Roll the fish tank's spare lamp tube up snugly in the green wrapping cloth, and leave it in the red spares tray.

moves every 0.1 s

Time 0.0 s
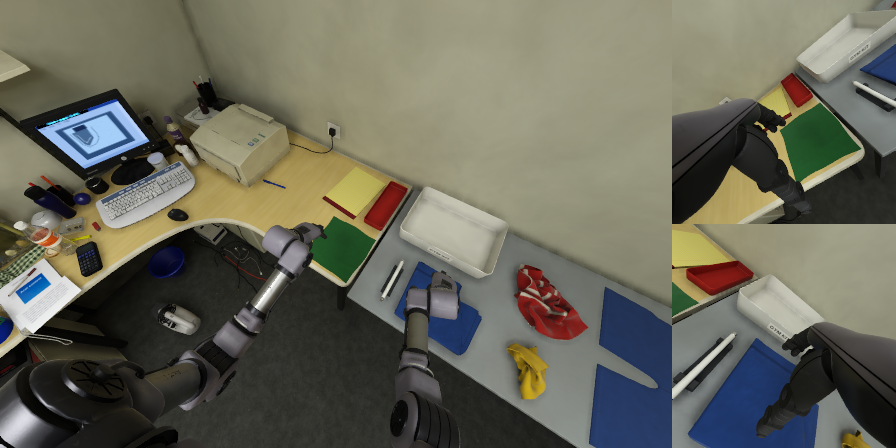C558 R586719316500600500554500584096t515488623i526605624m505606625r484606622l460602603e541636230 L483696346500600500446500416096t515512623i526395624m505394625r484394622l460398603e436654253

hold
R504496500500498500500t500503501i500497501m500496500r500496500l501497501 L503497500500501500500t500497501i500503501m500504500r500504500l501503501
R509491500500495500500t500507501i499493501m500493500r501493500l501495503 L509492501501502499500t500493501i499507501m500507500r501507500l501505503
R518482501501490500500t500510501i499490501m500490500r501490500l502493503 L518484502502504498500t500490501i499510501m500510500r501510500l502507503
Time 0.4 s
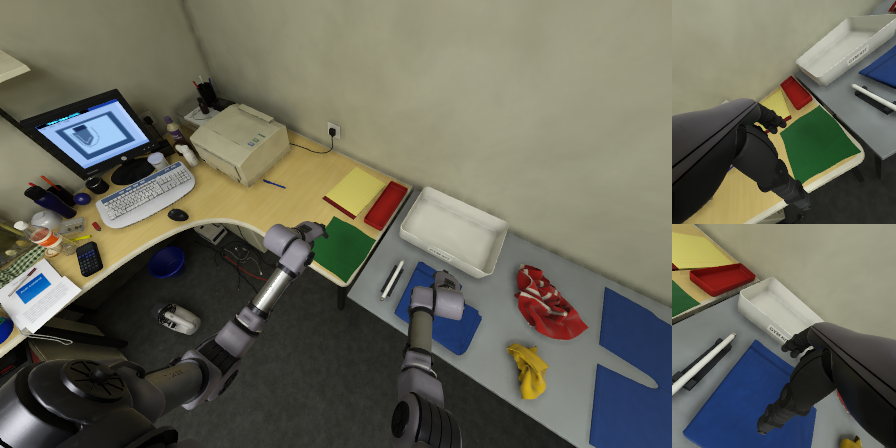C558 R589716316500600500550500587093t515493624i525600626m505601625r484601622l461598605e541637230 L485694347501600501444501417093t515507624i525400626m505399625r484399622l461402605e437654253

R526471502501484500500t500511500i499490500m500489500r501490500l501494503 L525478502502507497500t500489500i499510500m500511500r501511500l501506503
R526461502501478500500t500511500i499490500m500489500r501489500l501495502 L532472503503509496500t500489500i499510500m500511500r501511500l501505502
R518456503502475501500t500511500i499490500m500489500r501489500l501495502 L536468503504509496500t500489500i499510500m500511500r501511500l501505502
R509455502502474501500t500511500i499489500m500489500r501489500l502493502 L537467502503509496500t500489500i499511500m500511500r501511500l502507502
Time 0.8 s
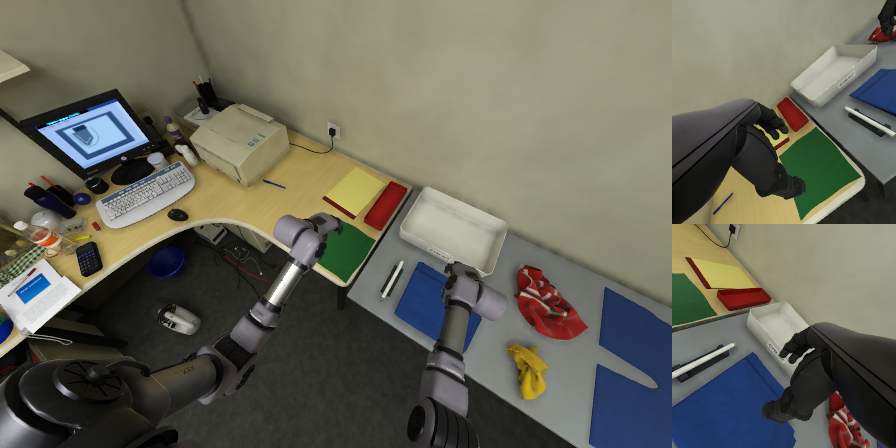C558 R598700317500600503520497598066t515506624i524587626m505588625r486587622l463591608e548637228 L500682348507600505434508425066t515494624i524413626m505413625r486413622l463409608e446653256

R505453502502473501500t500511500i499490500m500489500r501489500l502491502 L537466503503510496500t500489500i499510500m500511500r501511500l502509502
R504452503502473501500t500511500i499490500m500489500r501489500l502490501 L536466504504510496500t500489500i499510500m500511500r501511500l502511501
R504452503502473501500t500510500i499489500m500489500r501489500l502489500 L537466504504510495500t500490500i499511500m500511500r501511500l502511500
R504453502501473501500t500508500i500495500m500495500r500495500l502489500 L537467503503510495500t500491500i500505500m500505500r500505500l502510500
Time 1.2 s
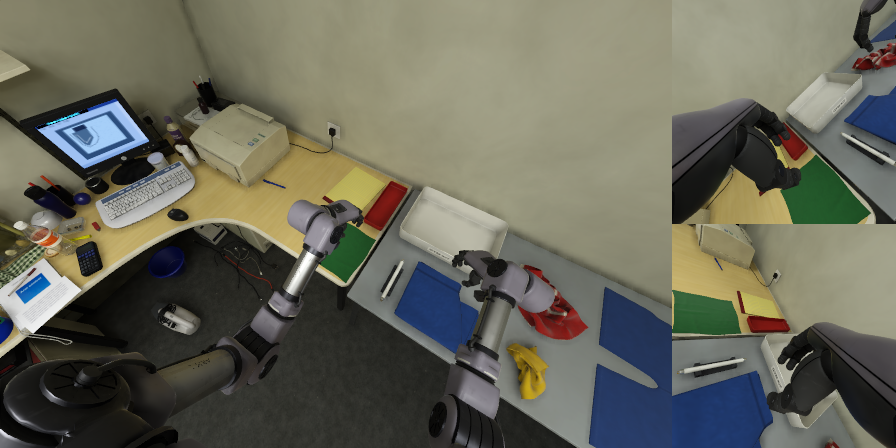C558 R599680318498600506480494598040t515519624i523574626m505574625r487574622l465578609e557634229 L516667350514599509425517436040t515481624i523426626m505426625r487426622l465422609e458650261

R503453502501473502500t500502500i500495500m500495500r500496500l501496500 L537466503503510496500t500498500i499505500m500505500r500505500l501504500
R503452502501473502500t500502500l501496500 L538466504504510496500t500498500r500502500l501504500
R504452502501473501500t500502499i500496499m500498499l501497500 L537467504504510496500t500498499i500504499l501503500
R503453502501473501500t501511498i499493498m500497499 L535468503503510496500t501488498i499508498m500503499
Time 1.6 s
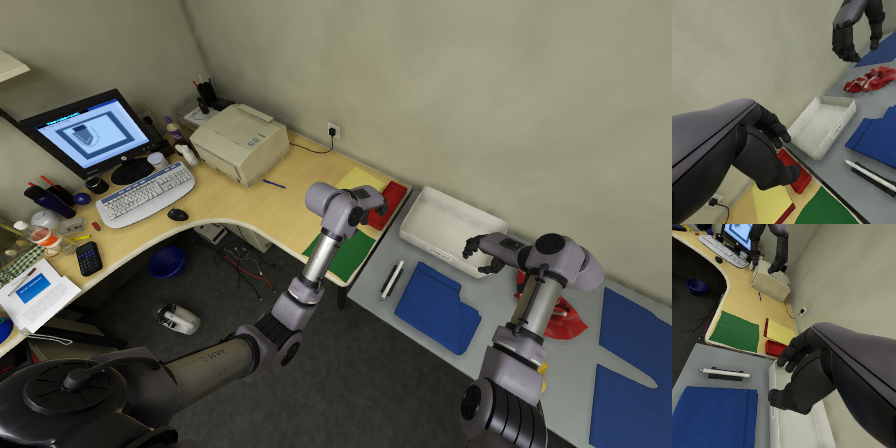C558 R601659319495600507443492582033t515522624i523570625m505571625r487572622l467572609e568623236 L532653351521597512417524449033t515477624i523430625m505429625r487429622l467428609e471644267

R504456502501475501500t500501500i500500499m500500501 L532471503503509496500t500499500i500501500m500501500
R503464501501479501500t500504500i500498500m500499500 L527476502502507496500t500496500i500502500m500502500l500501500
R502475501500486501500t499496501i500504501m500501500 L519483502502505497500t499505501i500496501m500499500
R500487500500493501500 L510491501m500499500
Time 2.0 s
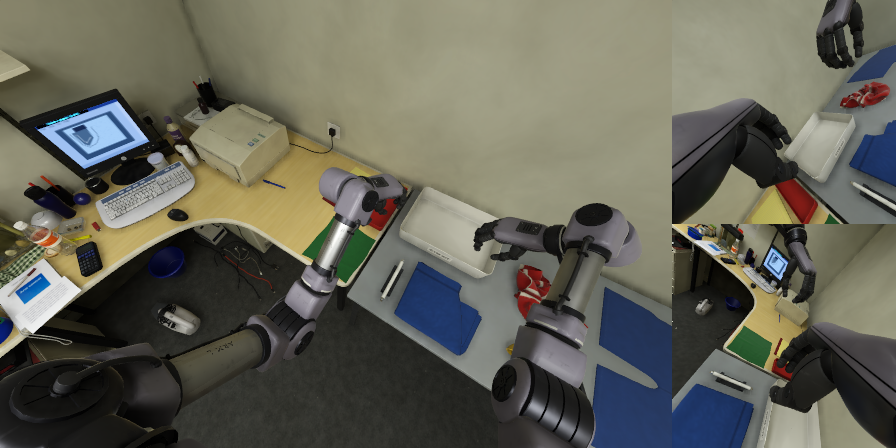C558 R601647320493600507424490565028t515526624i522568625m505570625r487571622l467571609e575608242 L542644352526596513414529458027t515474624i522432625m505431625r487429622l467429609e478639271

R500494500500497501500 L504496500
hold
Rt500499500
hold
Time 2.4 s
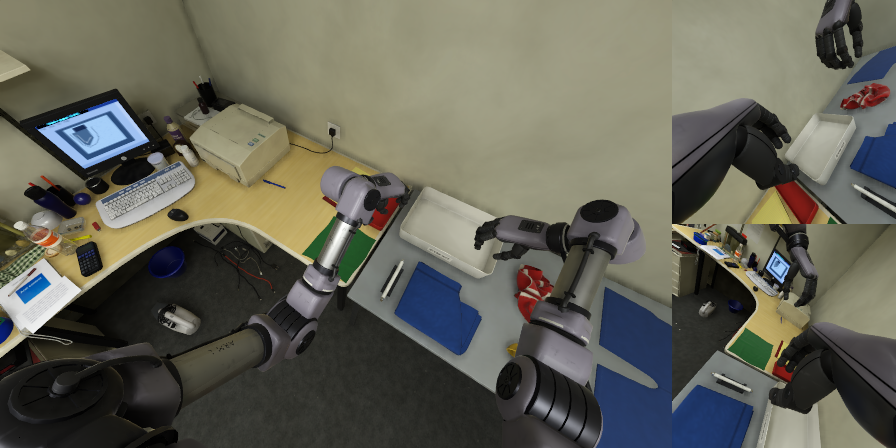C558 R601645320492599507423490562032t515523624i523571625m505571625r487571622l467571609e576606243 L543643352527595513414530459032t515477624i523430625m505430625r487429622l467429609e479638272

B499501506
B496503520
B493506538
B490508552
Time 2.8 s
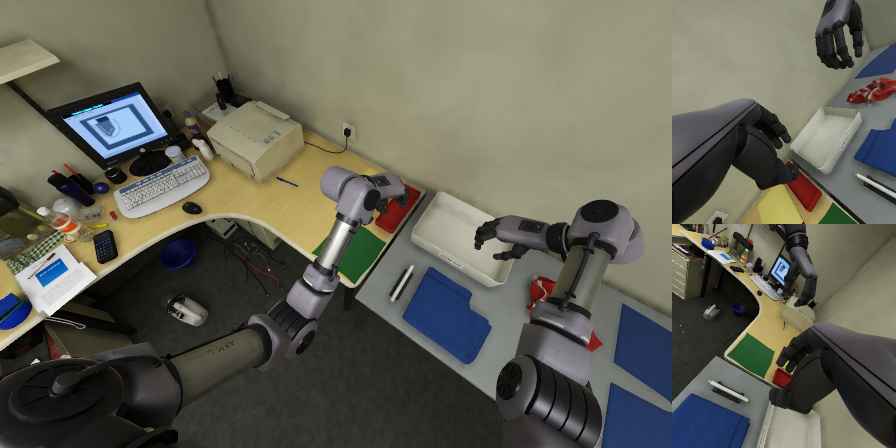C558 R601645320492599507423490563033t515523624i523571625m505571625r487571622l467571609e577606241 L543643352527595513414530458032t515477624i523430625m505430625r487429622l467429609e481638272

B489508557
B490507553
B492506541
B495504524
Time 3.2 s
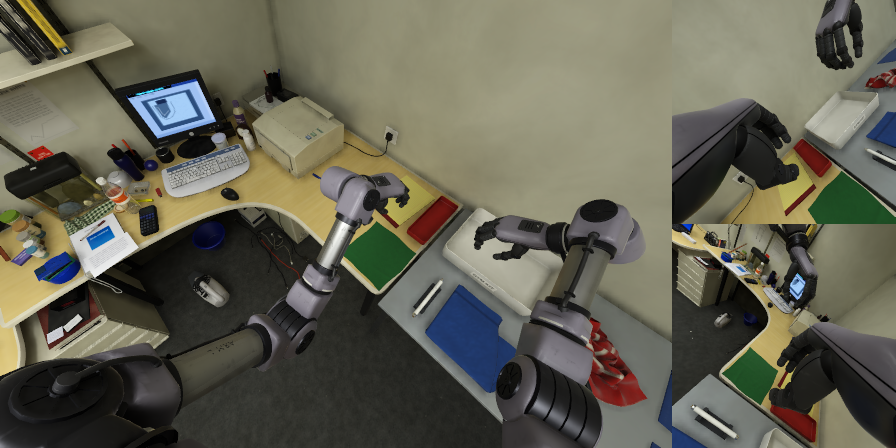C558 R601645320492599506423490563033t515523624i523571625m505571625r487571622l467571609e577606242 L543643352527595513414530458032t515477624i523430625m505430625r487429622l467429609e480638272

hold
hold
hold
hold
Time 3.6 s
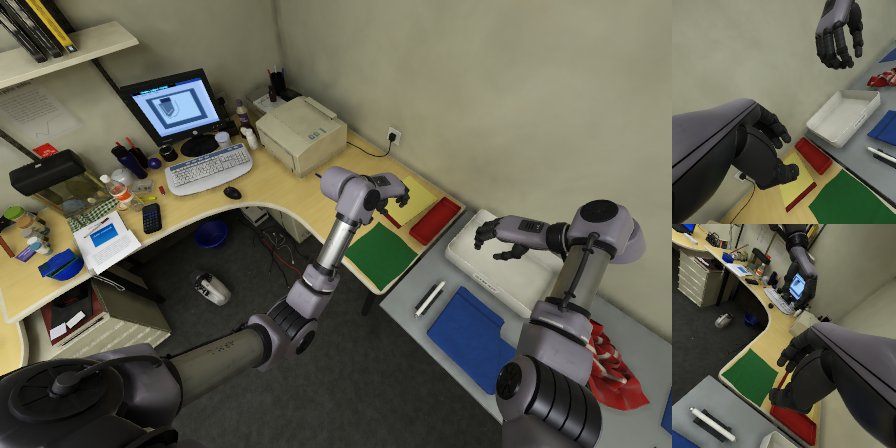C558 R601645320492599506423490563033t515523624i523571625m505571625r487571622l467571609e576606243 L543643352527595513414530458032t515477624i523430625m505430625r487429622l467429609e479638272

hold
R500501500 L500501500
R500503500e500503500 L500503500e500503500
R500507500e500507500 L500507500e500507500
R500510500e500511500 L500510500e500511500
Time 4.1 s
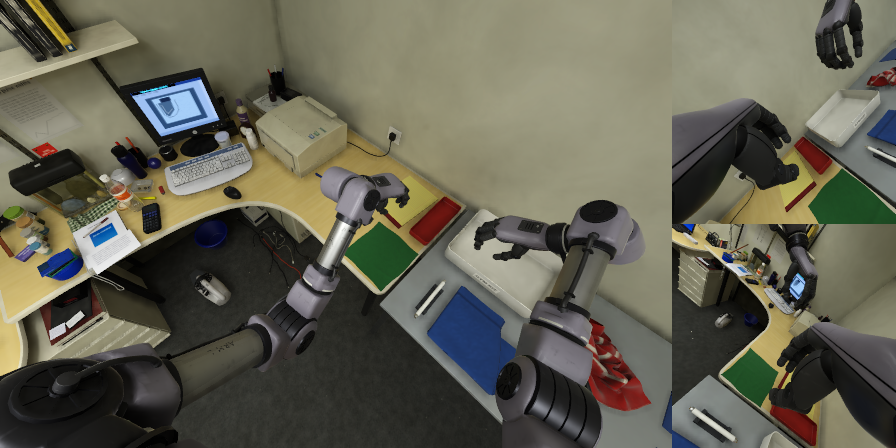C558 R601645320492599507423490563033t515523624i523571625m505571625r487571622l467571609e576606243 L543643352527595513414530458032t515477624i523430625m505430625r487429622l467429609e479638272

R500513500e500514500 L500513500e500514500
R500516500e500516500 L500516500e500517500
R500519500e500519500 L500519500e500520500
R500522500e500521500 L500523500e500522500
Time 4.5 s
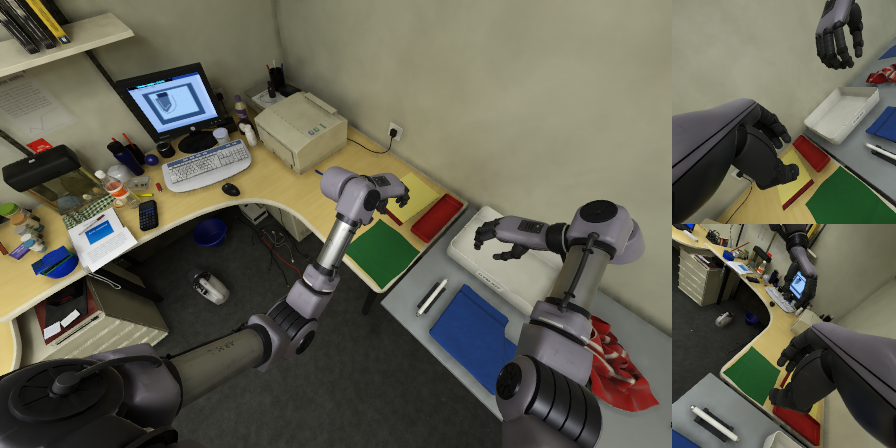C558 R601645320492599507423490563033t515523624i523571625m505571625r487571622l467571609e576606243 L543643352527595513414530458032t515477624i523430625m505430625r487429622l467429609e479638272

R500525500e500523500 L500525500e499523499
R500526500e500522500 L500526500e499523499
R500524500e500522500 L500524500e499522499
R500523500e500522500 L500523500e499522499
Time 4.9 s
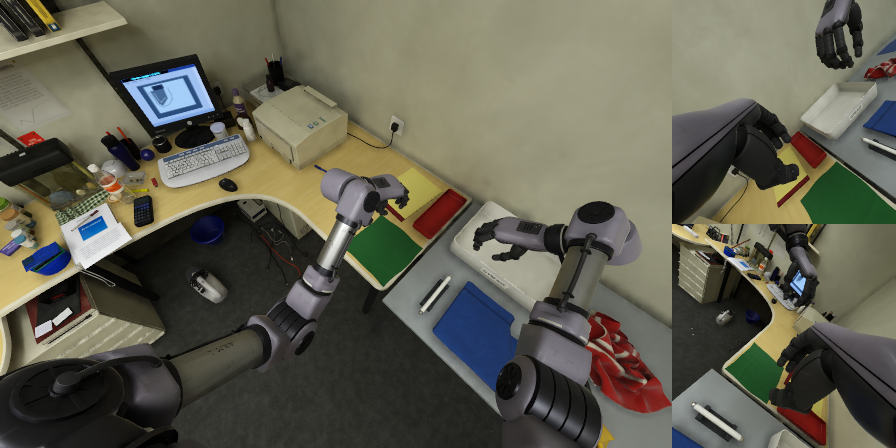C558 R601647320492599507423490563033t515523624i523571625m505571625r487571622l467571609e576606243 L543645352527595513414530458032t515477624i523430625m505430625r487429622l467429609e479639271

R500521500e500521500 L500521500e500521500
R500521500e500521500 L500521500e500521500
R500521500e500522500 L500521500e500522500
R500521500e500522500 L500521500e500522500
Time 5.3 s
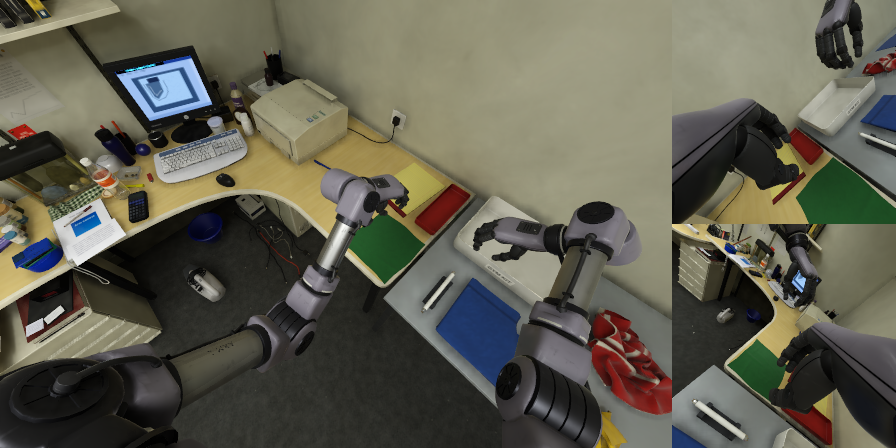C558 R601647320492599507423490563033t515523624i523571625m505571625r487571622l467571609e576607243 L543645352527595513414530458032t515477624i523430625m505430625r487429622l467429609e479639271

R500522500e500522500 L500522500e500522500
R500523500e500522500 L500523500e499522500
R500521500e500521500 L500521500e500521500
R500520500e500521500 L500520500e500521500
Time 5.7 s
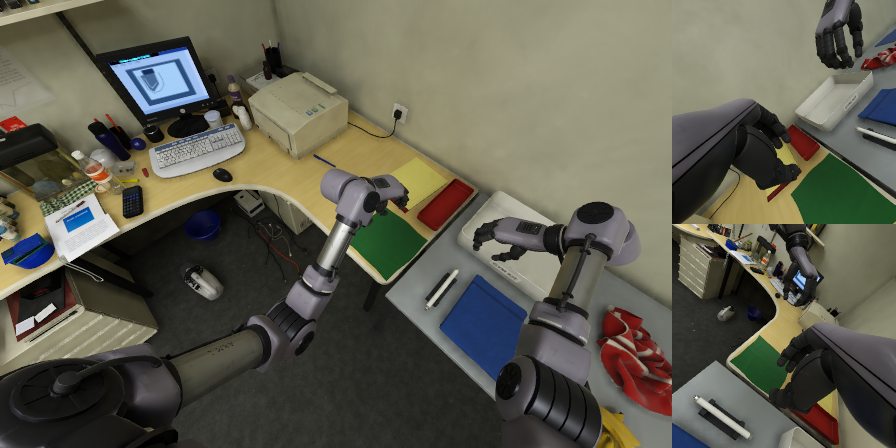C558 R601647320492599506423490563033t515523624i523571625m505571625r487571622l467571609e576606243 L543645352527595513414530458032t515477624i523430625m505430625r487429622l467429609e479639271

R500521500e500521500 L500521500e500521500
R500522500e500522500 L500522500e500522500
R500522500e500522500 L500522500e500522500
R500521500e500522500 L500521500e500522500
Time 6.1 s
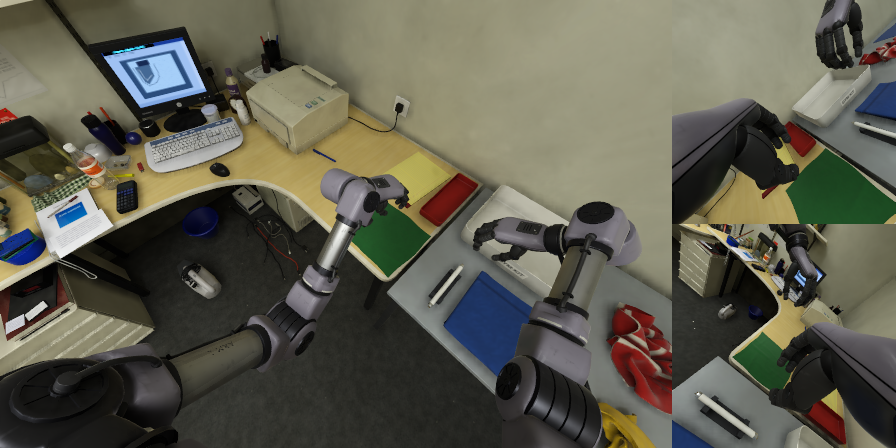C558 R601647320492599507423490563033t515523624i523571625m505571625r487571622l467571609e576606243 L543645352527595513414530458032t515477624i523430625m505430625r487429622l467429609e479639271

R500522500e500522500 L500522500e500522500
R500522500e500522500 L500522500e500522500
R500522500e500522500 L500522500e500522500
R500521500e500522500 L500521500e500522500
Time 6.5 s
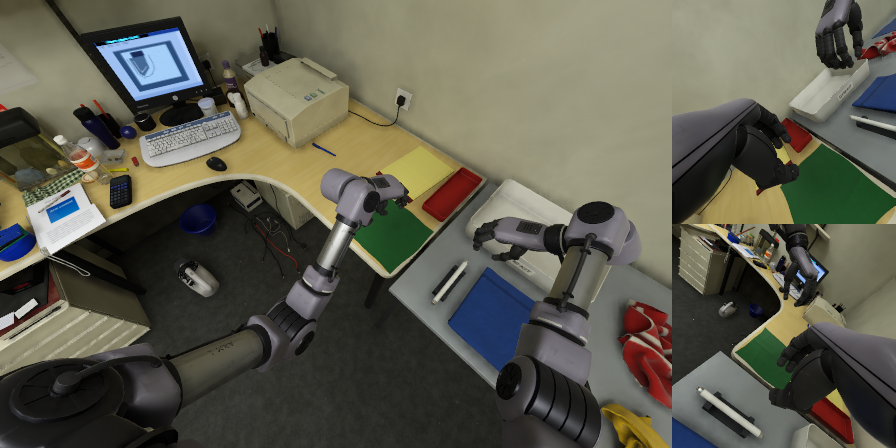C558 R601647320492599507423490563033t515523624i523571625m505571625r487571622l467571609e576606243 L543645352527595513414530458032t515477624i523430625m505430625r487429622l467429609e479639271

R500523500e500522500 L500522500e500522500
R500521500e500522500 L500521500e500521500
R500521500e500522500 L500522500e500522500
R500522500e500522500 L500522500e500522500
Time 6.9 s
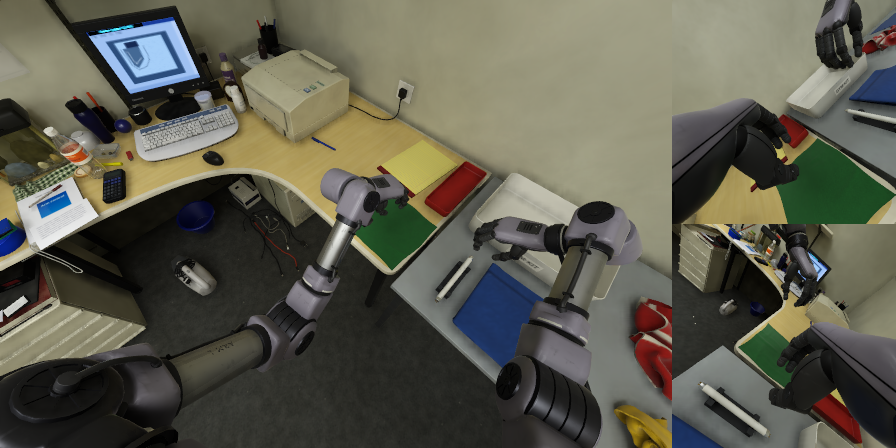C558 R601647320492599507423490563033t515523624i523571625m505571625r487571622l467571609e576607243 L543645352527595513414530458032t515477624i523430625m505430625r487429622l467429609e479639271

R500522500e500522500 L500521500e500522500
R500522500e500522500 L500521500e500521500
R500522500e500522500 L500522500e500522500
R500521499e500522500 L500522500e500521500
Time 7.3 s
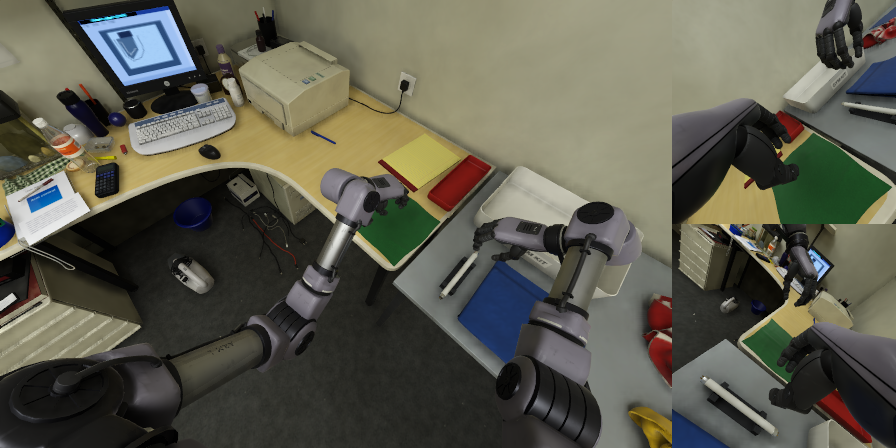C558 R601647320492599507423490563033t515523624i523571625m505571625r487571622l467571609e576608243 L543645352527595513414530458032t515477624i523430625m505430625r487429622l467429609e479640271

R500520500e500521500 L500521500e500521500
R500521500e500521500 L500521500e500521500
R500520500e500520500 L500520500e500521500
R500521500e500521500 L500521500e500521500
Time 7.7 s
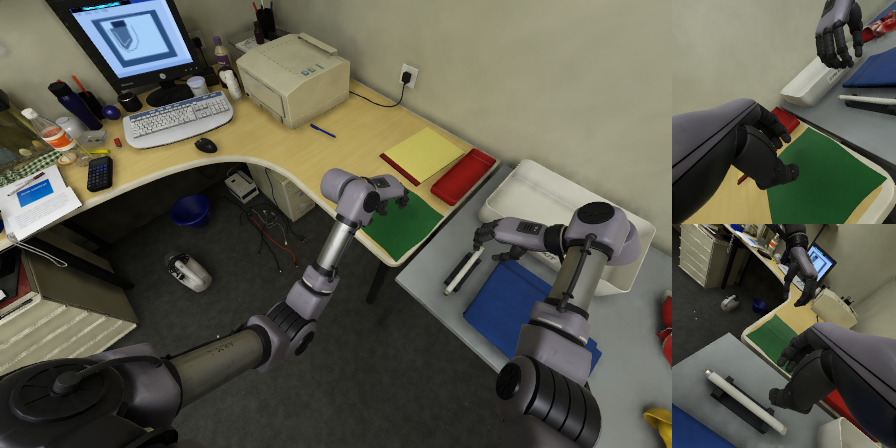C558 R601647320492599507423490563033t515523624i523571625m505571625r487571622l467571609e576607243 L543645352527595513414530458032t515477624i523430625m505430625r487429622l467429609e479639271

R500521500e500521500 L500521500e500521500
R500521500e500521500 L500521500e500521500
R500521500e500521500 L500521500e500522500
R500519500e500521500 L500519500e500521500
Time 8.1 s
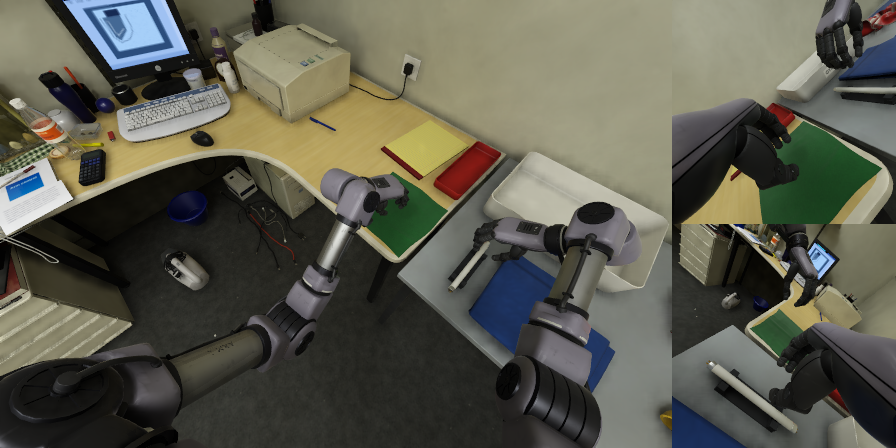C558 R601647320492599506423490563033t515523624i523571625m505571625r487571622l467571609e576607243 L543645352527595513414530458032t515477624i523430625m505430625r487429622l467429609e479639271

R500516500e500520500 L500516500e501520501
R500512500e500517500 L500512500e501516501
R500509500e500511500 L500509500e501511501
R500506501e500506500 L500506500e500506500
